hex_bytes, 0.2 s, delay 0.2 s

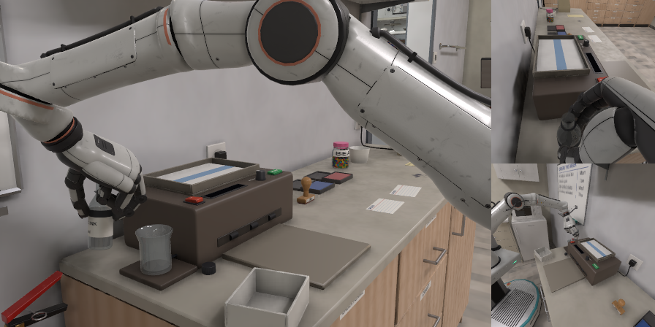R -282 260 813, -30 88 38, 89 11 44, 37, tips 21 36 176, 34 95 178, 8 94 178, -14 60 80, -31 60 73. Camera 394, 0 21 98, 100 2 0

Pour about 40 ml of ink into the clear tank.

71E85F77D826749962D5C800800800800800800800800800800800800800800800
